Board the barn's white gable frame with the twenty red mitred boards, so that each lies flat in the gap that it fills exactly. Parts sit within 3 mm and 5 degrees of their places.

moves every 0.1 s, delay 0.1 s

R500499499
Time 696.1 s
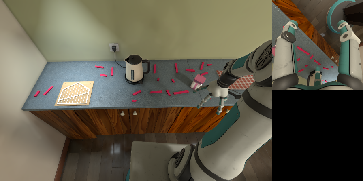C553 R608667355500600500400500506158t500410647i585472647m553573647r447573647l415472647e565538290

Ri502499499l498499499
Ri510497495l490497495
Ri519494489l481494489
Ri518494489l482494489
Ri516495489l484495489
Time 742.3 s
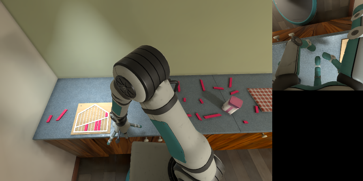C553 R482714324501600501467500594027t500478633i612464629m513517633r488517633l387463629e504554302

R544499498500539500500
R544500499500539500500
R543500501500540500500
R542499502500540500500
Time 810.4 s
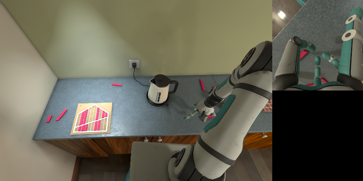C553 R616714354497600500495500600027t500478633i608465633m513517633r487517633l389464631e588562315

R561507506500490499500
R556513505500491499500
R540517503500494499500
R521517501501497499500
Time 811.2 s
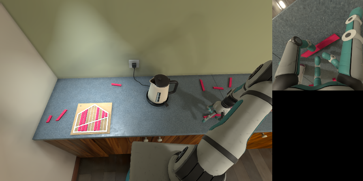C553 R642723356498600500481500598027t500478633i608465633m513517633r487517633l389464631e601576315

hold
R499500499
R499501499
R497504499
R496507499
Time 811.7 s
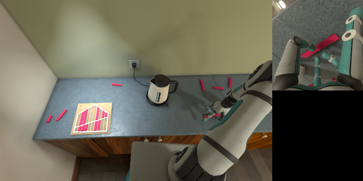C553 R642723356498600500481500598027t500478633i608465633m513517633r487517633l389464631e601577316

R497507498
R499505499
R500503499
Rt500503500m498498500r501498500l498499498
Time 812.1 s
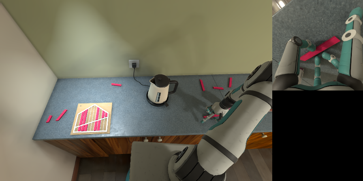C553 R641726356498600500481500598027t500478633i608465633m513517633r487517633l389464631e602579316

R499500499t500505500m497496500r503496500
R498499499t500505500m497495500r503496500
Rt500505500m497495500r503496500
Rt500505500m496495499r503496500
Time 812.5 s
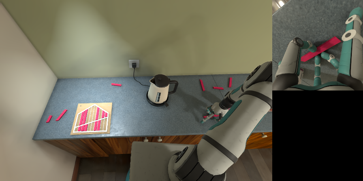C553 R641727356498600500481500598018t500483633i608465633m510514633r490514633l388464630e602579316

Rt500501500m499499499r500499500
Rt500501498i503499497m499498497r501499498l500500499
R499499499i502499498l501500501
R497493499
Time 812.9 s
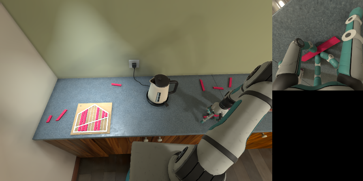C553 R641726356498600500481500598017t500483633i608465633m509513633r491514633l389464631e602579316

R493485498i502499499m500498499r499499499
R482478497500498500500r499499500l500501500
R467476495500496500500
R452479493500494500500i499501501l501500501
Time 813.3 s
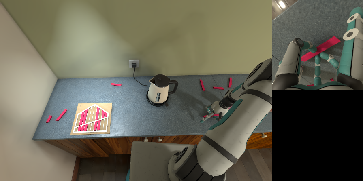C553 R635720355498600500479500598017t500483633i609464633m509513633r491513632l390465632e596570315

R441484491500492500500i498501502l502500501
R437490491499491500500
R436495492499490501500
R436498493500489501500t500502499l501500501
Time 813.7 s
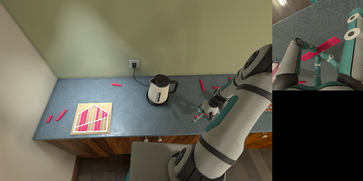C553 R610714352499600499468501595017t500483633i607465634m509513633r490513633l393465634e583560315

R436499493500489501500
R435499494500489501500
R435499496500488501500
R436500496500487501500
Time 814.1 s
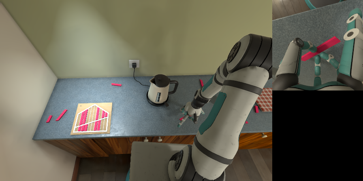C553 R582714350499600499452500588017t500483633i607465634m509513633r490513633l393465634e568555318

R436499497500487501500
R436499498500487501500
R436499499501487501500
R436500499500486501500
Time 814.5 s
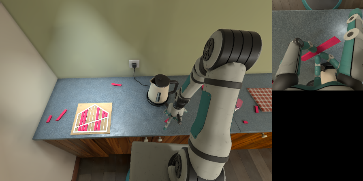C553 R555714349499600498436501577017t500483633i607465634m509513633r490513633l393465635e550554320

R436499500500486501500
R436499502500486501500
R436499502500486501500
R436499503500486501500
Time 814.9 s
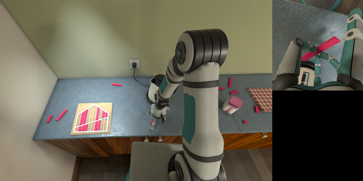C553 R527714349499600498421501562017t500483633i607465634m509513633r490513633l393465635e532554319

R436499504500487501500
R436499504500487501500
R436499504500486501500
R436500505500487501500
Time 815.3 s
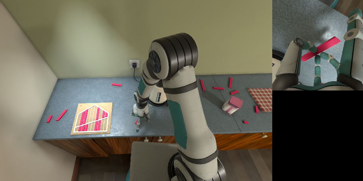C553 R499714351500600498410501544017t500483633i607465634m509513633r490513633l393465635e516558317

R436499505500487501500
R436499505500487501500
R437499506500488501500
R437499506500489501500
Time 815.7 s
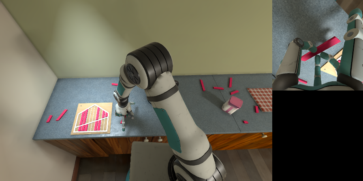C553 R471714353500600498403501526017t500483633i607465634m509513633r490513633l393465635e502564314

R437499506500489501500
R437499506500489501500
R437499507500490501500
R438501507500491501500
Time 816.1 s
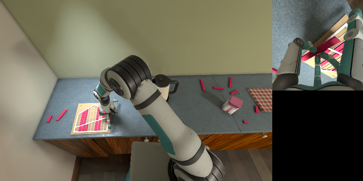C553 R444714356501600497400501510017t500483633i607465634m509513633r490513633l393465635e490575313

R442504507500491501500
R451510505500493501500
R463513504501495501500
R479513502
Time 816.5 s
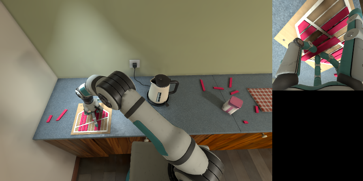C553 R420718359501600497400501498017t500483633i607465634m509513633r490513633l393465635e481591312

R492510501
R499505500500500501500
hold
hold
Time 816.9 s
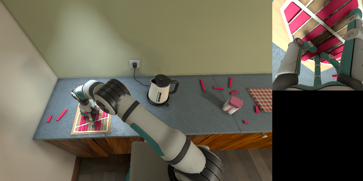C553 R416722360501600497400500497017t500483633i607465634m509513633r490513633l393465635e480595313

R500501499
R500503499
R500504499
R500503499m500499500
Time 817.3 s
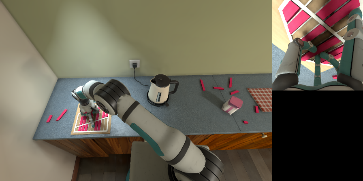C553 R416723360500600497400500497017t500483633i607465634m509513633r490513633l393465635e479596313

R501503499t500501500
R502503499t500499500m500501500r500501500
Rm501501500
R501500499t500498500r499501500
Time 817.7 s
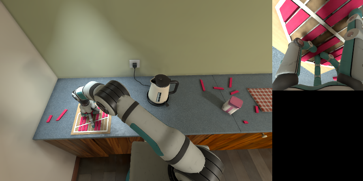C553 R416724360500600497400500497017t500483633i607465634m509513633r490513633l393465635e479597313

Rm501502500r499502500
Rt500496500m502503500r497503500
Rt500496500m502503500
Rt500497500r498502500
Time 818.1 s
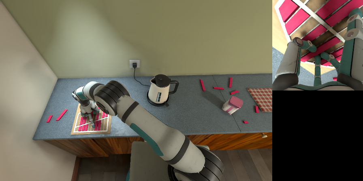C553 R416725360500600497400500497023t500480633i607465634m510515633r489516632l393465635e479598313

Rt500502499i505498495m500499499r501500500l494498495
Ri503499497m499498499r501499500l496499497
R502498499i501500499l499500499
R503498499i498501502l500501500
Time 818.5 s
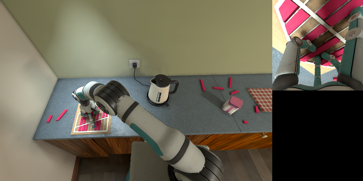C553 R416725360500600497400500497023t500480632i610464632m511515632r488516633l389464631e479597313

Rt500501500i503499497m500499500r501499500l498499498
R503499499i502499498l496499496
Ri500499500l497499497
Ri497501502l499500499
